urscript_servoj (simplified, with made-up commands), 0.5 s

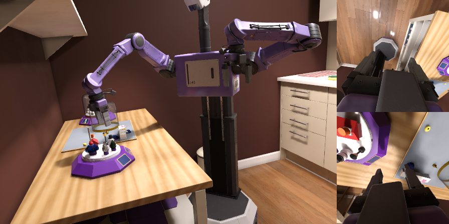R joints 133 11 -11 79 22 -71 21, 547 -377 144, -12 5 -99, -31 -95 -1, 62. L joints 149 68 57 128 79 119 -120, 361 250 303, 0 0 -100, 71 -71 0, 94. Torso joints 759. Base. Camera 1391 497 459, -84 -49 -24, -48 87 -10
right: servoj([2.3235, 0.1924, -0.1974, 1.3756, 0.3757, -1.2409, 0.3600])
right: rq_move(86)
left: servoj([2.5999, 1.1904, 1.0014, 2.2280, 1.3822, 2.0813, -2.1003])
left: rq_move(0)
set_torso([0.759])
set_base([0.000, 0.000, 0.0000])

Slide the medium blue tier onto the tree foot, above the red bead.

right: servoj([2.2692, 0.3596, -0.3321, 1.4799, 0.5374, -1.3498, 0.5527])
left: servoj([2.6001, 1.1920, 1.0003, 2.2280, 1.3807, 2.0814, -2.1018])
set_base([0.000, 0.000, 0.0005])
